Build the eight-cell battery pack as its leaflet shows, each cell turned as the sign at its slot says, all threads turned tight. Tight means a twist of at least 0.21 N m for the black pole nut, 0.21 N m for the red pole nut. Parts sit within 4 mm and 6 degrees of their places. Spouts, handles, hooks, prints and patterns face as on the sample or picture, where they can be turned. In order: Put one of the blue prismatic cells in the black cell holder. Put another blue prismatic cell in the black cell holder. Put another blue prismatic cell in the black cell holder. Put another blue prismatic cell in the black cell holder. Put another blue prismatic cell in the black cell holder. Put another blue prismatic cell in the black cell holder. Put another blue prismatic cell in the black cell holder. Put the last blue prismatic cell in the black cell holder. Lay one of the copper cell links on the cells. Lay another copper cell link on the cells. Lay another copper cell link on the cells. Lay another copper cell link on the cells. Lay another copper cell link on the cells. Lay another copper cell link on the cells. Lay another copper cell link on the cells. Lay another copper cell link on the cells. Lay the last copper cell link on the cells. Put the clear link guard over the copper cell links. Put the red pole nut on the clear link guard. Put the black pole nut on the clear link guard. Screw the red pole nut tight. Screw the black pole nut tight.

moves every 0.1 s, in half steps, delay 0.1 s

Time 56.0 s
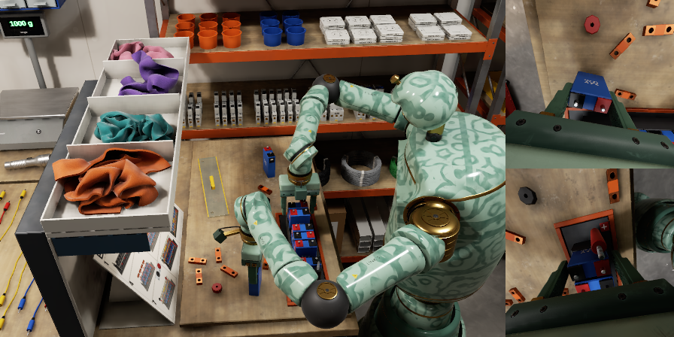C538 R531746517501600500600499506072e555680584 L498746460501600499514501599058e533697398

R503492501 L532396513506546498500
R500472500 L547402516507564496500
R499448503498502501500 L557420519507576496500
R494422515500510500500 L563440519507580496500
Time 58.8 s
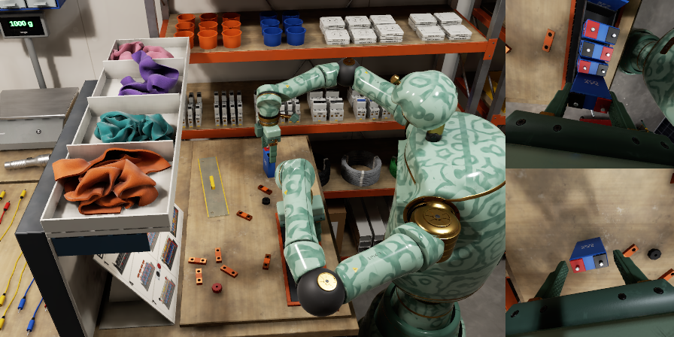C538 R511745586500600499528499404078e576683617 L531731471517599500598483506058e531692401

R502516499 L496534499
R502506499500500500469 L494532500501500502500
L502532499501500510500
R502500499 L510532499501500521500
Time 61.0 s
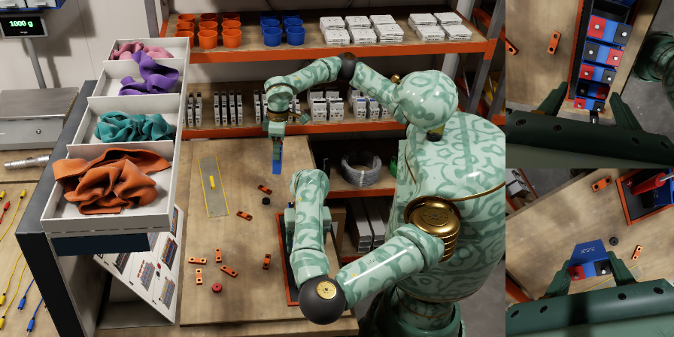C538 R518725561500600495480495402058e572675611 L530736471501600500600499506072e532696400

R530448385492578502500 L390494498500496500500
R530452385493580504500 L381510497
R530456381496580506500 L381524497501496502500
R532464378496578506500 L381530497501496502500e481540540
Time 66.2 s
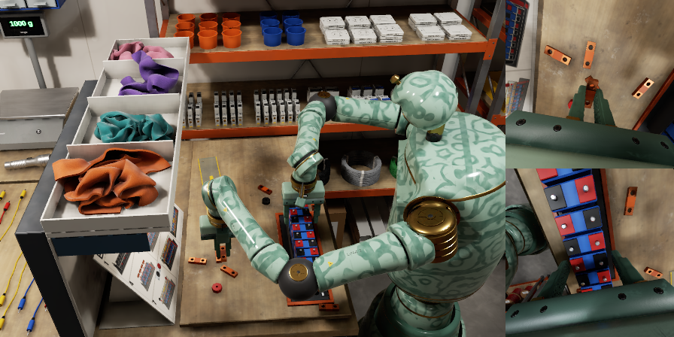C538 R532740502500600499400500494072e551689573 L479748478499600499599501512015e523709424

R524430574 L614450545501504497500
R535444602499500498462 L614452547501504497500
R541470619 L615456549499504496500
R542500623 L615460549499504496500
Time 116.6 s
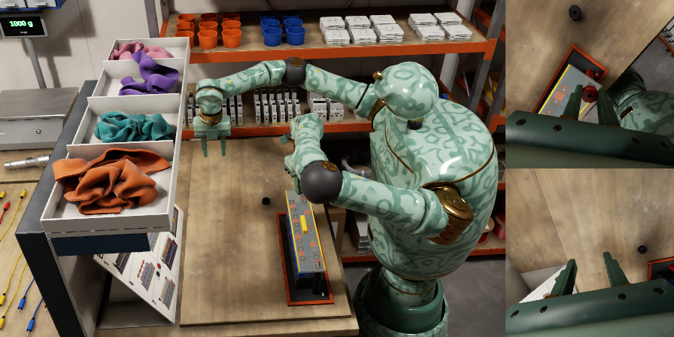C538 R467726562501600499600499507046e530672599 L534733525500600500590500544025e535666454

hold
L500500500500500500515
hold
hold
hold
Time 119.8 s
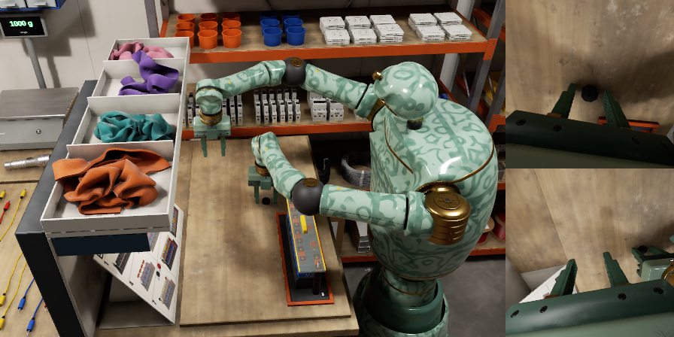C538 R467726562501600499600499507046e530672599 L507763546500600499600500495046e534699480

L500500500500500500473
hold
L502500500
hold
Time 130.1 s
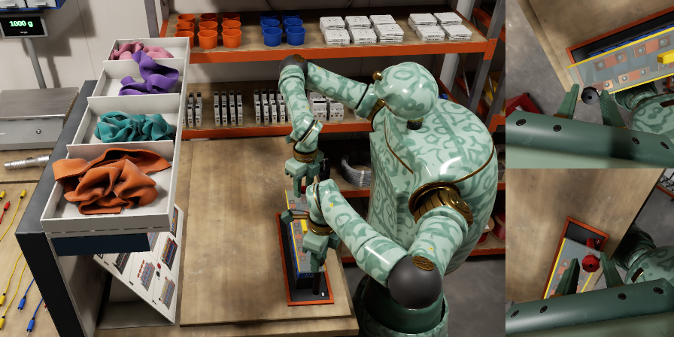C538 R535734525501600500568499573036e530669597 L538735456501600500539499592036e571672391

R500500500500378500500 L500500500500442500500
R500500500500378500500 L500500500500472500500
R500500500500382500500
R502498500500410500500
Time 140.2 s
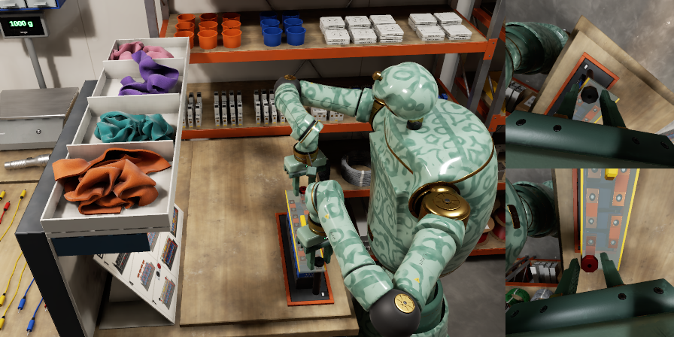C538 R535734525501600500409501458036e526687597 L538735456501600500415501447036e565695391

R502498500498388500500 L502500500500386500500
R502498500498388500500 L500500500500386500500
R502500500500386500500 L500498500500386500500
R500500500500386500500 L500498500500386500500
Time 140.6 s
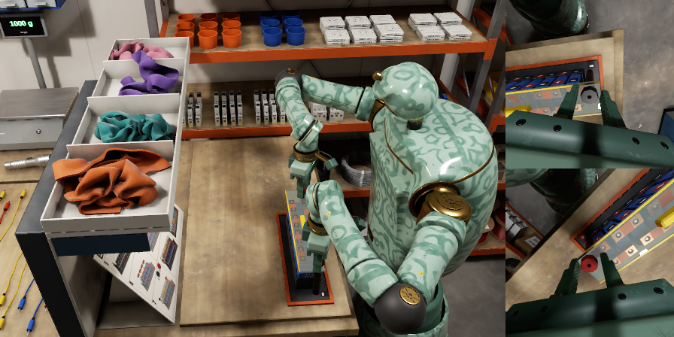C538 R536734525501600500467500406036e527681598 L538735456501600500481500402036e567689390

R500498500500386500500 L502498500500386500500
R500498502498386500500 L502498500500386498500
R500498502498386500500 L502498502500386498500
R500498500500388500500 L500500502500386500500
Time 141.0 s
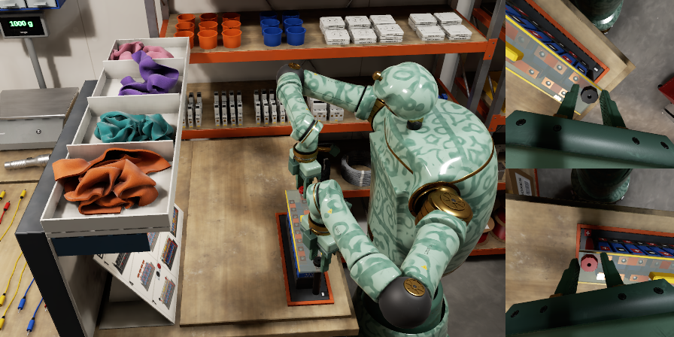C538 R535734525501600500547499412036e528677598 L538735456501600500559500419036e568684390

R502498500500386500500 L500500500498386500500
R502498500498386500500 L502500498500388500500
R502500500498386500500 L502498500500386500500
R500500500500386500500 L502498502500386498500
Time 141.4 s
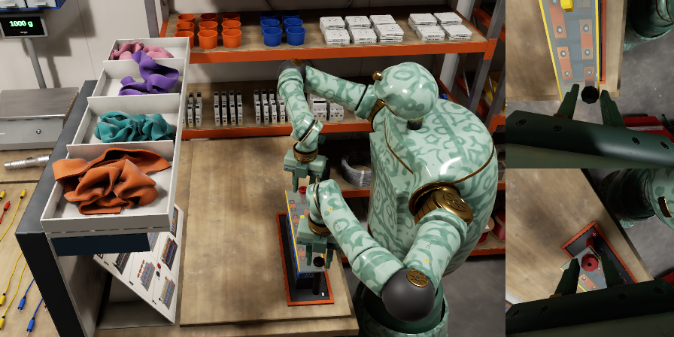C538 R536734525501600500597499474036e529673598 L538735456500600500599500487036e569680390

R500498500500386500500 L500498500500386498500e504472506
R500498500500386500500 L500500500500386500500
R500498500498388500500 L502498500500386500500
R502500502500388500500 L502498500500386500500
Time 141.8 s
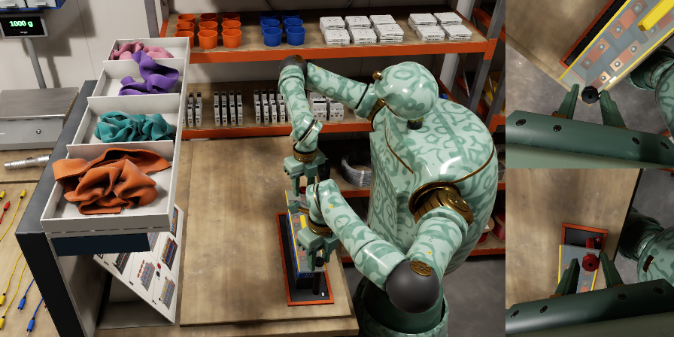C538 R535734525501600500585499553036e530669597 L538735456501600500577499564036e570675391

R500498500500386500500 L500498500500386500500
R502498500500390500500 L502500500500392500500
R502500500500416500500 L502500500500416498500
R502500500500444500483 L502500502500444498483
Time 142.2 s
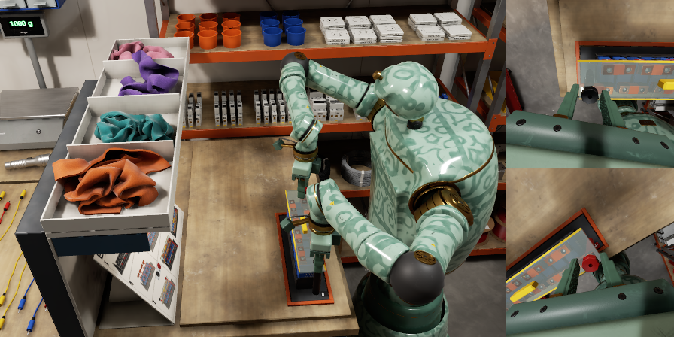C538 R535734525501600500521500598036e531667597 L538735456500600500507500600036e571670392

R500498500500470500500 L500498502500470500500
R500498500498494500500 L500498500500494500500
R500498500500542500500 L500498500500542500500
R500498500500588500492 L500498500500590502492e498518494
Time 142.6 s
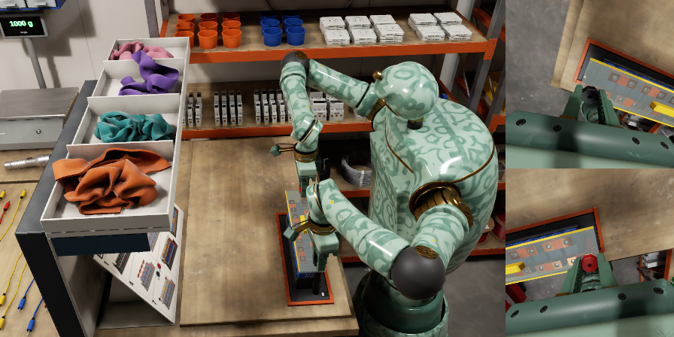C538 R536734525501600500495500600025e531666597 L538735456501600500480500598026e571668393

R500498500500612500500 L500498500502614502500
R500498500500618500500 L500498500502618500500
R500498500500618500500 L500498500500618500500
R500498500502616500500 L500498500500618500500
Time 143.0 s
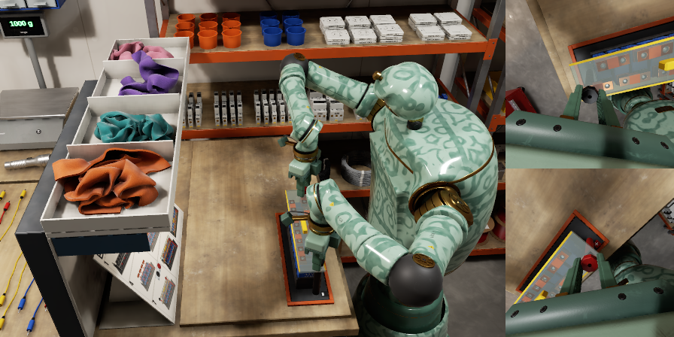C538 R536734525501600500562499579025e530669597 L538735456501600500550499586025e570672391

R500498500502616500500 L502498500502618500500
R500498500502616500500 L502498500502618500500
R500498500500616500500 L502498500500618500500
R500498500500618500500 L502498502500618502500
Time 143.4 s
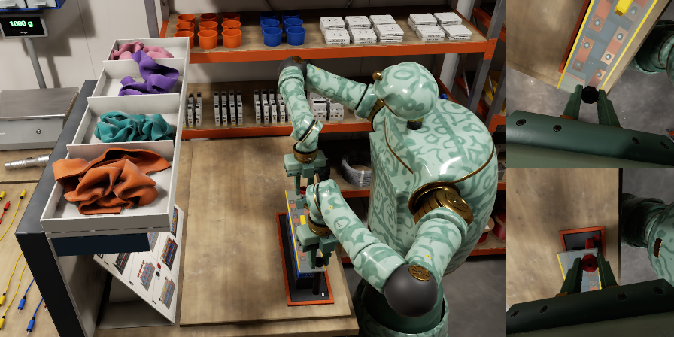C538 R536734525501600500600499507025e530671598 L538735456501600500598499519025e569678390

R500498500500618500500 L502498502500618502500e496520498
R500498500502616500500 L502498502502618502500
R500498500502616500500 L502498500502618500500
R500498498502616500500 L502498500502618500500
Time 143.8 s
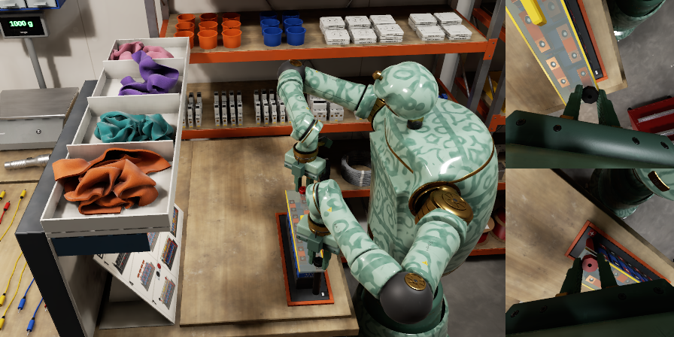C538 R536734525501600499572499430025e529675598 L538735456501600500579499439025e568683390

R500498500502616500500 L502498500502618502500
R500498500502616500500 L502498500502618502500
R500498500502618500500 L502498500502618500500
R500498500502616500500 L502498500500618500500
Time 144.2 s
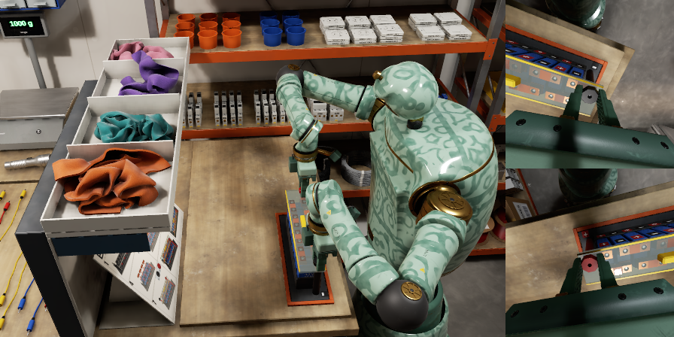C538 R536734526501600499497500400025e528679598 L538735456501600500507500400025e567688390

R500498500502616500500 L502498500502618500500
R500498498502616500500 L502498500502618500500
R502498498502616500500 L502498500502618500500
R502498498502616500500 L502498500500618500500
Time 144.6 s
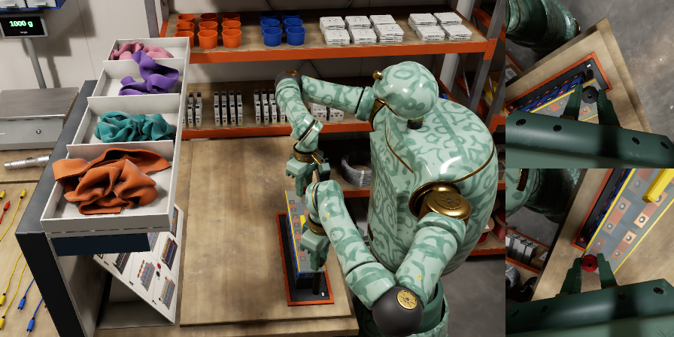C538 R535734526501600499423500436025e527684598 L538735456501600500429501429025e566694390

R502498498500618500500 L502496500502618502500
R502498498500610500500 L502496500502610502500
R502498498500570500500 L500496500500572500500
R502498498500526500500 L500496500500528500500
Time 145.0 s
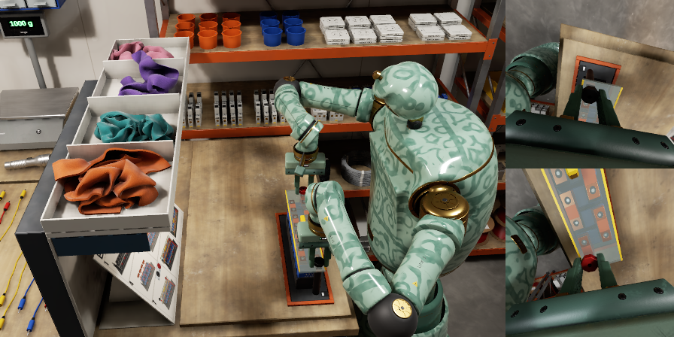C538 R535734526501600500401501512025e526689597 L538735456501600500400501504025e565700391

R502498498500504500500
hold
R502498500500500500500
hold
hold
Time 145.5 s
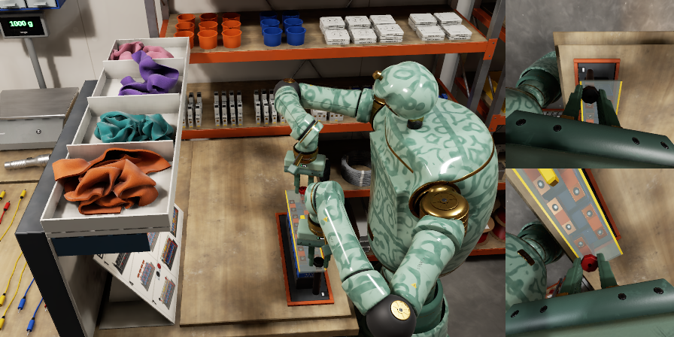C538 R535734526501600500403501525025e526690597 L538735456501600500401501517025e564700392

hold
R502498500500492500511 L500496500500494502511
R502498498500478500500 L500496500500480502500
R500498498500440500500 L500496500500440500500
R500500500500402500500 L502500500500402498500
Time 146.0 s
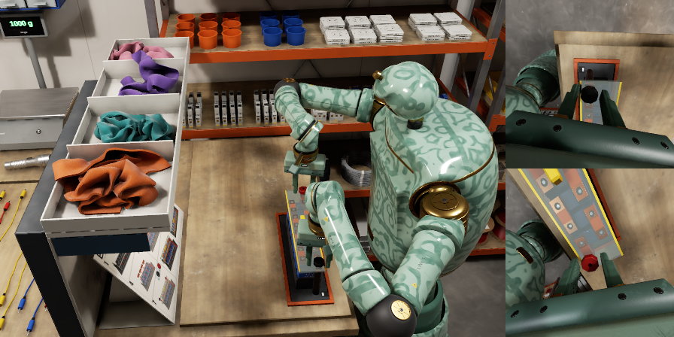C538 R536734525501600500402501518036e526690597 L538735456500600500401500511036e564700392

R500500502500382500500 L502500500500382500500
R502498502498378500500 L502500500500378500500
R502498500498378500500 L502498500500376500500
R500498500500378500500 L502498500500378498500
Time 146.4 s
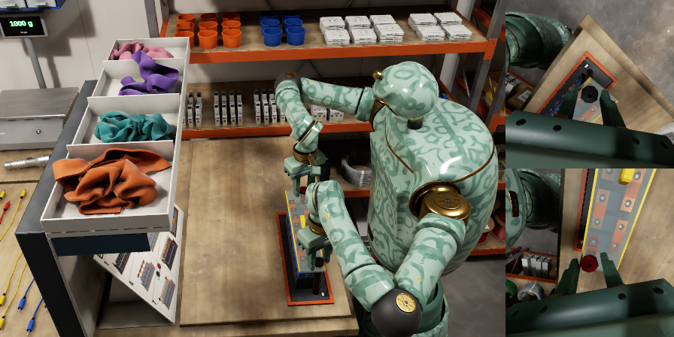C538 R535734525501600500417501444036e527684597 L538735456501600500421501438036e566694390

R500498500500376500500 L502498500500378498500
R500498500498376500500 L502498500500378500500
R502498500498378500500 L500498502498378500500
R502498502500378500500 L500500502500378500500
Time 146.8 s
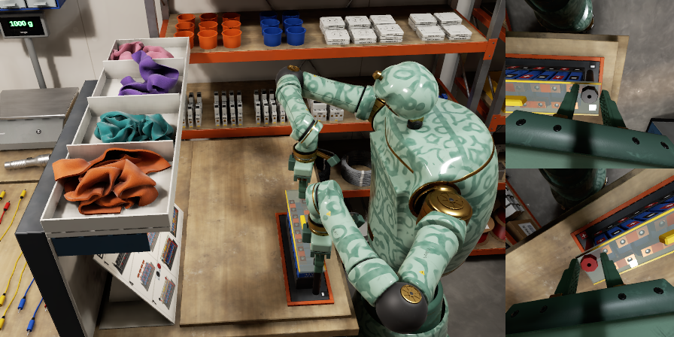C538 R535734525501600500490500400036e528679598 L538735456501600501498501400036e567688390

R500500500500378500500 L500500500500378500500
R500498500498378500500 L502498498500378498500
R502498500498378500500 L502498500500378498500
R500498502498378500500 L502498502500378500500
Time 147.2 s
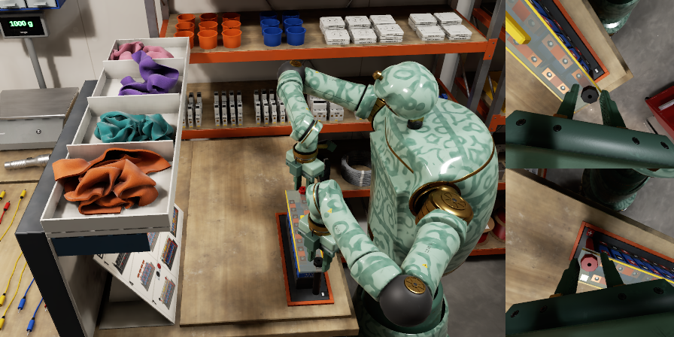C538 R535734525502600500571499429036e529674598 L538735456501600500576500435036e568683390

R500500500500378500500 L502498500498378500500
R500498500500378500500 L500498500500378500500
R502498500500376500500 L500500500500376500500
R502498500498376500500 L502500500500376498500
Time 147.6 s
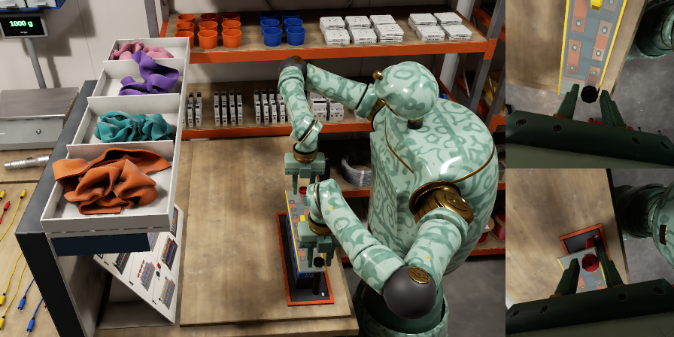C538 R535734525501600500600499509036e530671597 L538735456500600500599499516036e569678390

R502500500498378500500 L502498500500378498500
R500500500498378500500 L500498502500378500500
R500498500500378500500 L500498502500378500500
R500498500500378500500 L502500500500378500500
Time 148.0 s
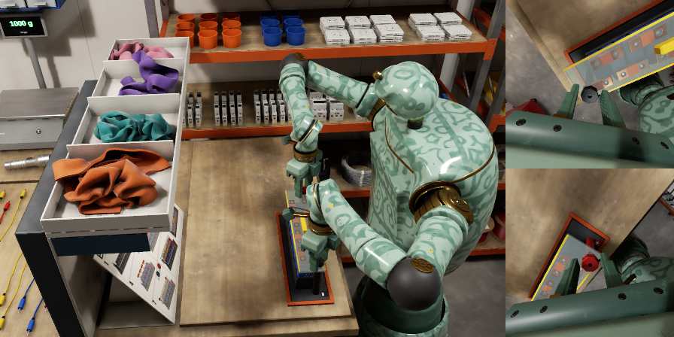C538 R535734525501600499556500583036e531668597 L538735456501600500550499587036e570673391

R502498500500376500500 L502500500500378500500
R502498500500382500500 L502498500500382500500e508466510
R502500502500410500500 L500498500500408500500
R500500502498442500483 L500498500500442500483
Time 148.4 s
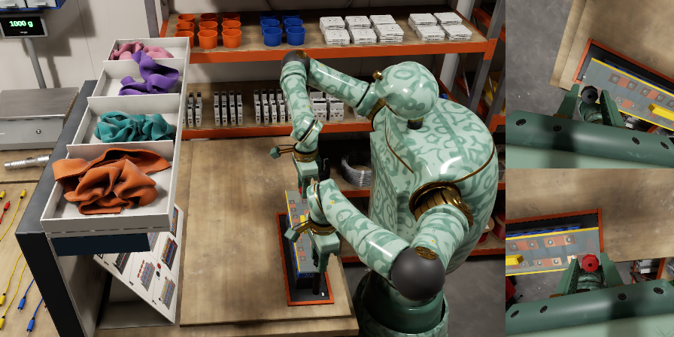C538 R536734525501600500473500596036e532665597 L538735456501600500466500594036e571667393

R500498500500470500500 L502500500500470500500
R500498500500494500500 L502500500500494500500
R500498500500542500500 L502500500500544500500
R500498500500588500500 L502498500500592500491
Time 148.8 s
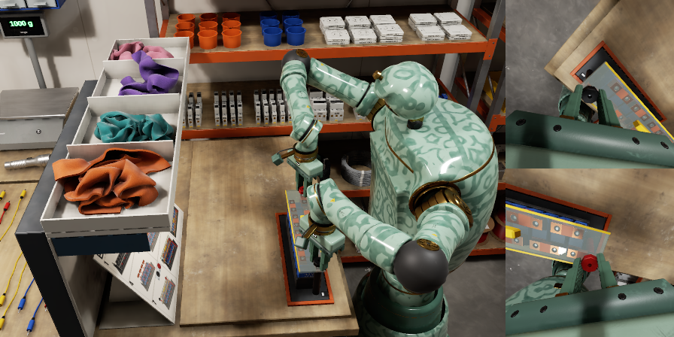C538 R536734525502600500448501586025e532665597 L538735456500600500442500581026e572665394

R500498500500612500492 L502498500500614500500
R500498500502618500500 L502498500500618500500
R500498500502618500500 L500498500500618500500
R500498500502620500500 L500498500500620500500
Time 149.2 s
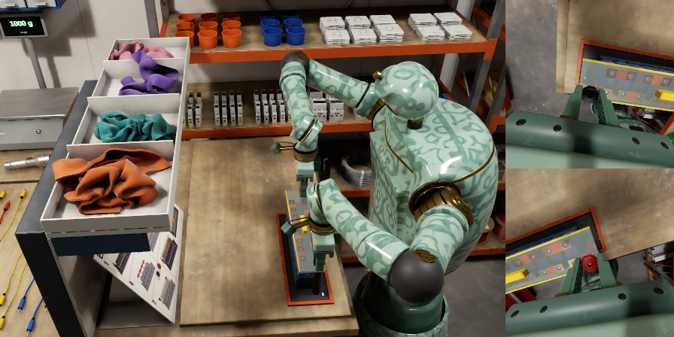C538 R536734525501600499516500599025e531667597 L538735456501600500511500599025e571670392

R500498500502618500500 L500498500500618500500
R500498500502618500500 L502498500500618500500
R500498498502618500500 L502498500502618500500
R500498498500618500500 L502498500502620500500
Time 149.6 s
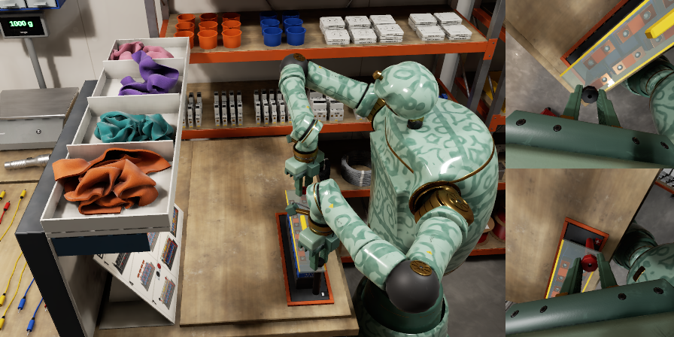C538 R536734526501600500585499553025e530669598 L538735456501600500582499557025e569676391

R500498498500618500500 L502498500500620500500
R500498498500618500500 L500498502500618500500
R500498498500618500500 L500498502500618500500
R500498498500616500500 L502498500502618502500
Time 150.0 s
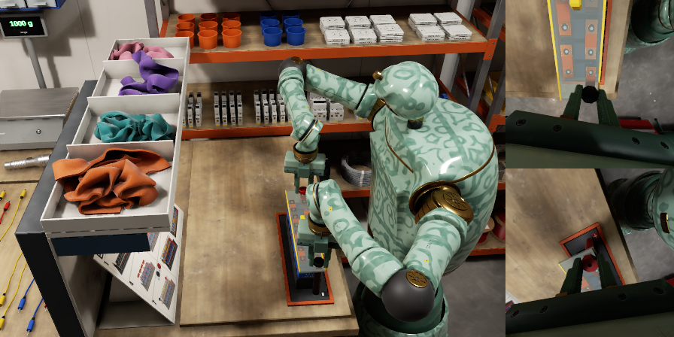C538 R536734526501600500596499472025e529672598 L538735456501600500597499475025e568681390

R500498498500618500500 L502498500502620502500e500518498
R500498498502618500500 L502498500500618502500
R500498498502618500500 L502498500500618500500
R500498498502618500500 L502498500502620500500
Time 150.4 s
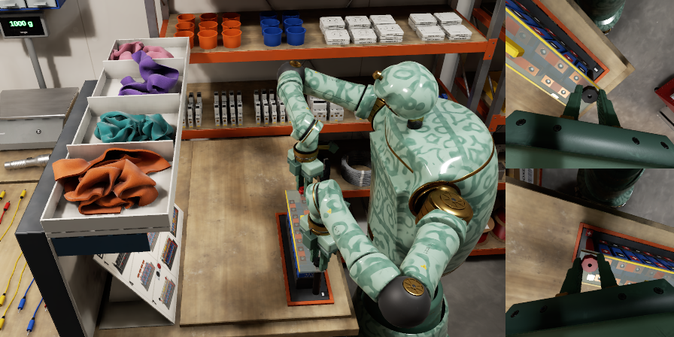C538 R536734526501600499544499410025e528676598 L538735456501600500545500411025e567686390

R500498500500616500500 L502498500502620500500
R500498500502616500500 L502498500502618500500
R500498500502618500500 L502498500502618500500
R500498500502616500500 L502498500502616500500
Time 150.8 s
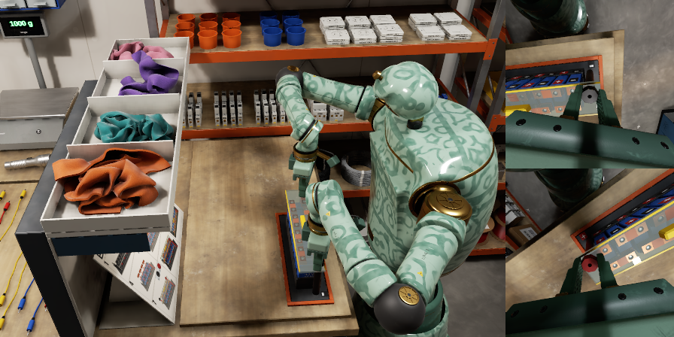C538 R536734525501600499463500407025e527680598 L538735456501600500462500407025e566691390

R500498500502602500500 L502498500502602500500
R500498500502584500500 L502498500502584500500
R500498500502564500500 L502498500500564500500
R500498500500548500500 L502498500500546500500
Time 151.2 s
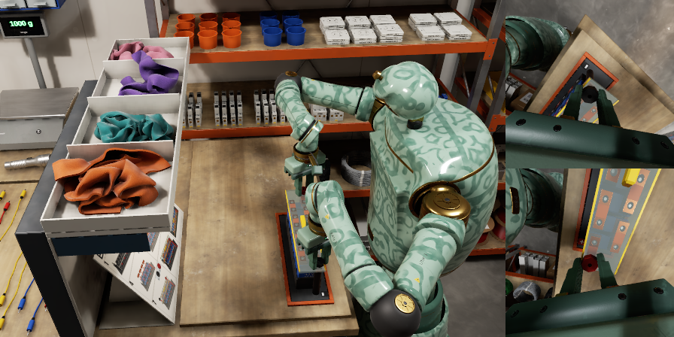C538 R536734525501600499410501456025e527685597 L538735456501600500410501456025e565696391

R500498500500528500500 L500498500500526500500
hold
hold
R500498500500502500520 L502498500500502500520
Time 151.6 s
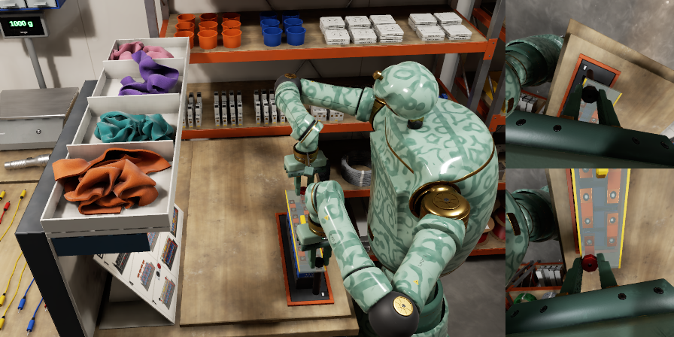C538 R535734525501600500403501476025e526686597 L538735456501600500403501476025e565697391

L502496500
R502498500
hold
hold
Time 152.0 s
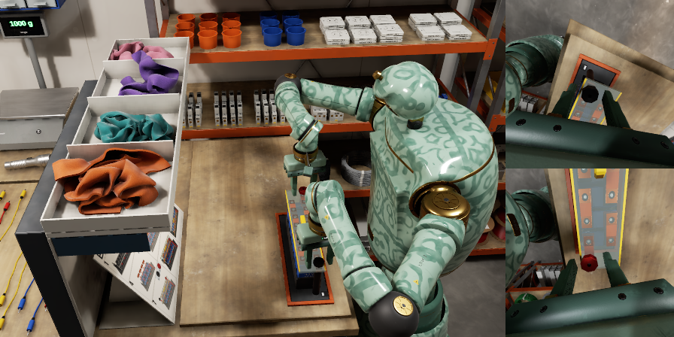C538 R535734525501600500403501477045e526686597 L539735456501600500403501477045e565697391

R502498500 L500498500
R500494500 L500494500
R500480502 L498480498
R498462506 L494462494
R492436518 L476440482
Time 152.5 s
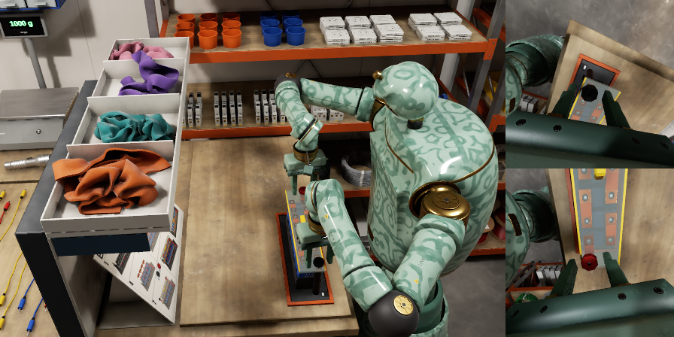C538 R535732525501600500403501477045e526685597 L538733456501600500403501477045e565696391

R484418530 L458426468500500500515
R480416536 L448426460e506450500
R480426536500500500515 L448436460e506456500
R484444528 L460452468e500470504
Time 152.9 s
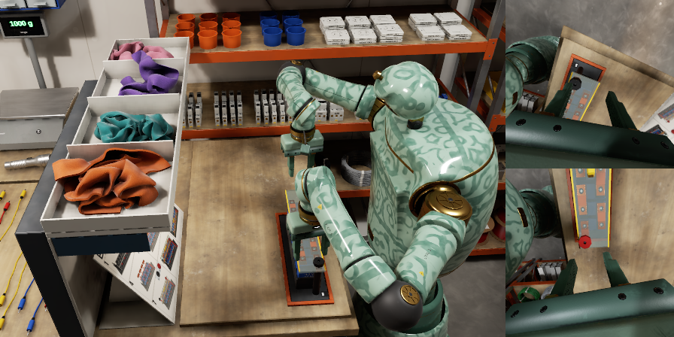C538 R532717531501600499403501477045e530675602 L530719450501600500403501477060e565688391

R490464520 L472468480e498480504
R496482510 L486486490e502488500
Le502492500
hold
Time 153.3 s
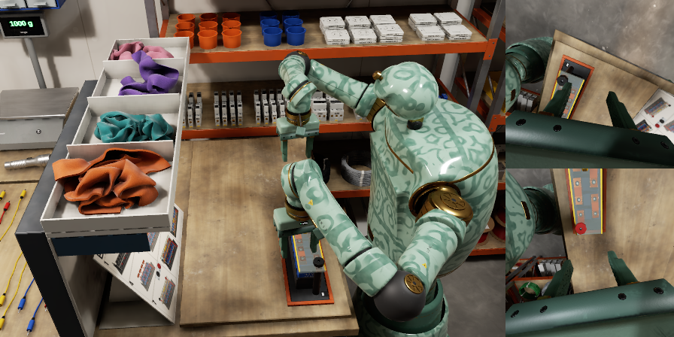C538 R530709535501600499403501477060e533670606 L524712445501600500403501477060e565683392

hold
hold
hold
hold
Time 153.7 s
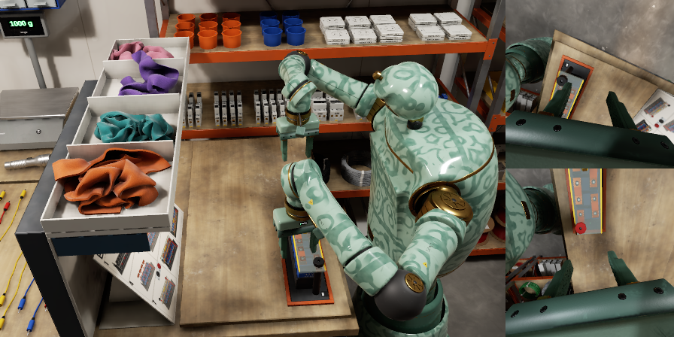C538 R530709535501600500403501477060e533670606 L524712445501600500403501477060e565682392

hold
hold
hold
hold
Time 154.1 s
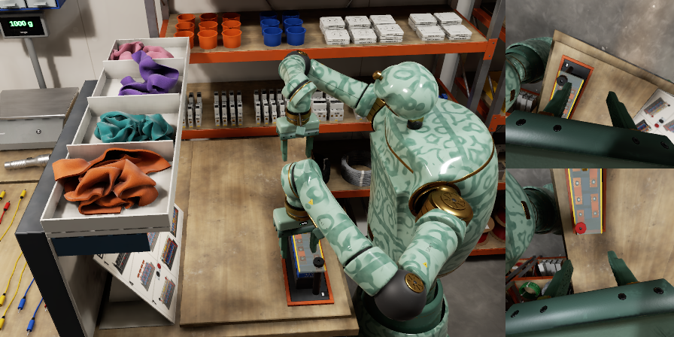C538 R530709535501600500403501477060e533670606 L524712445501600500403501477060e565682392

hold
